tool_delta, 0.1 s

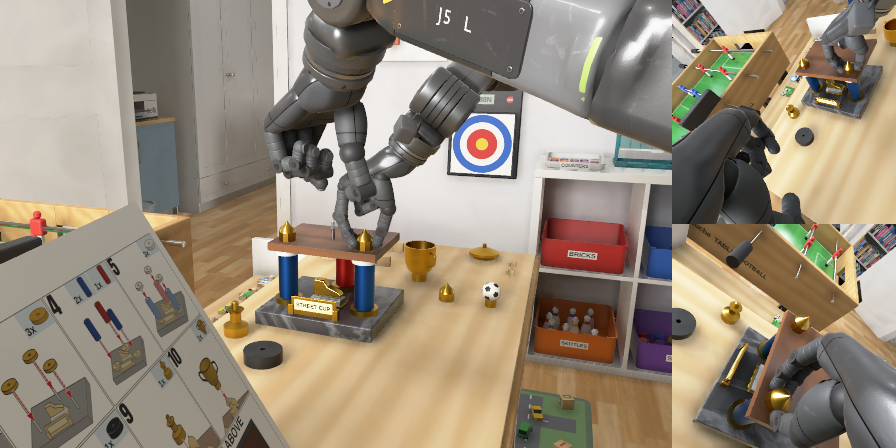R 41 242 848, 0 100 0, -90 0 43, 17, tips 10 30 124, 24 60 125, 7 63 125, -10 43 56, -22 42 51. L 1 125 578, 12 99 8, 53 0 -85, 28, tips 16 -17 107, 16 -76 108, 6 -44 74, -10 -40 66, -21 -39 60. Base. Camera 1125, 0 25 97, 100 0 0

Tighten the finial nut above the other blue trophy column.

R498501500500500547484t511524492i498492497m499488495r500499500l501499501 L500500500500500500499t500500500i500500500m500500500r500500500l500500500 B500500500
